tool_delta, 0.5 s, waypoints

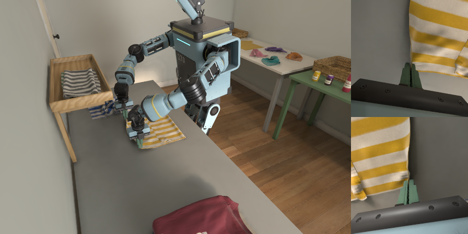R -330 776 1149, -2 100 -1, -89 -2 -46, 2. L -194 773 867, -2 100 0, 90 2 44, 2. Base. Camera 1611, 0 56 83, 100 0 0

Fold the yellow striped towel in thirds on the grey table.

R499463447491500500501 L500538447509500500499 B500500500
